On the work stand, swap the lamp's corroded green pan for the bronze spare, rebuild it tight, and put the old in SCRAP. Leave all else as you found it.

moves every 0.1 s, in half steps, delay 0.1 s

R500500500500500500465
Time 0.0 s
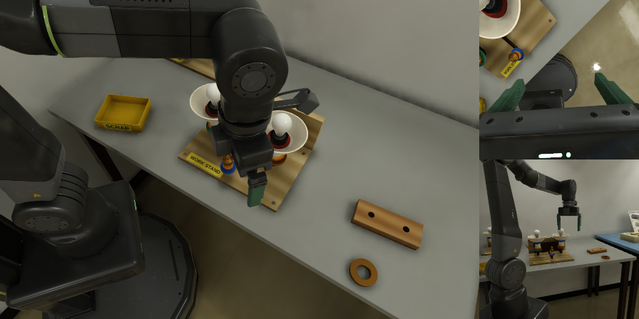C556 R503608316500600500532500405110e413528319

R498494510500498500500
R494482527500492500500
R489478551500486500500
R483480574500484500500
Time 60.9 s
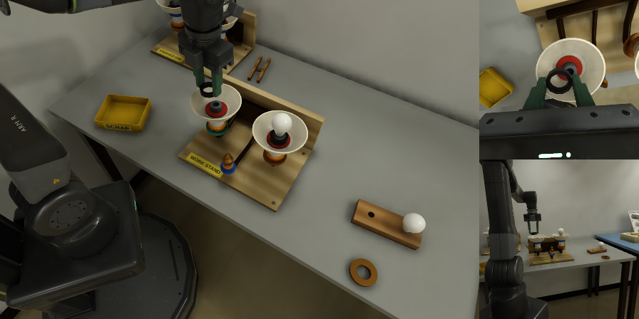C556 R481616381500600500579499438040e413528325

R426504567502496500500
R424504565502496500500
R424506565502496502500
R424510565502496502500
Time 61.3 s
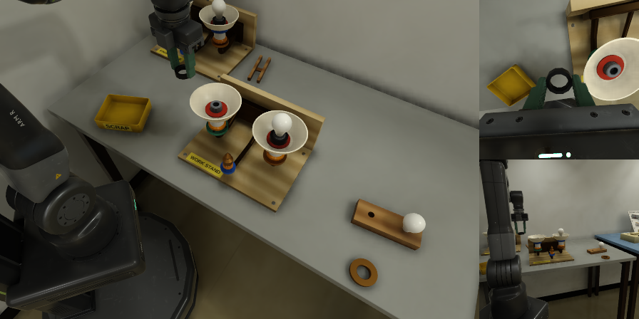C556 R465616396501600500581499441040e412528326

R429522562
R434538557500496500500
R449564544500494500500
R467584528502496502500
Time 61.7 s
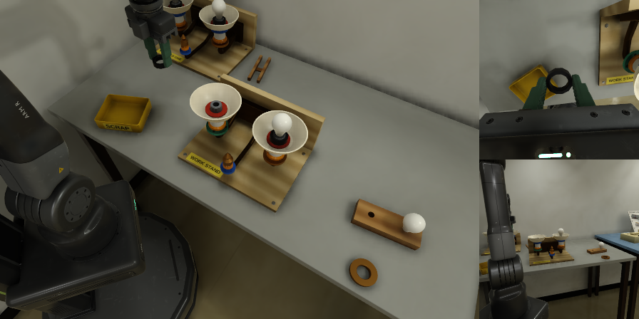C556 R449623409501600499582499443040e412529334

R485594513502496502500
R495598503502496500500
R500598498
R501594496500496500500
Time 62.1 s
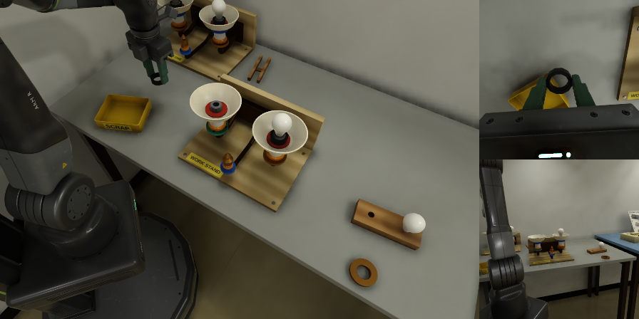C556 R446641412500600500584500446040e414531343

R500578498
R500560498
R500540498
R500526498502500500511
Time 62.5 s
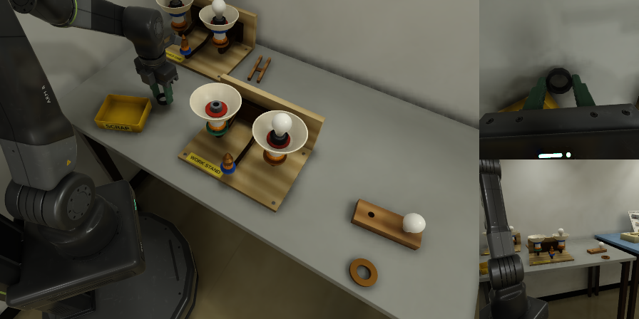C556 R446661412500600499585500447040e417535356

R500512498
hold
hold
hold
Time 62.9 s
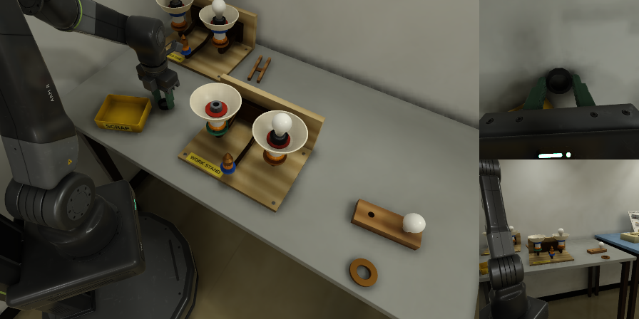C556 R446663412500600500585500447051e417536357

hold
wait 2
R500476498
R503452497498500498475
R508430490497500495500
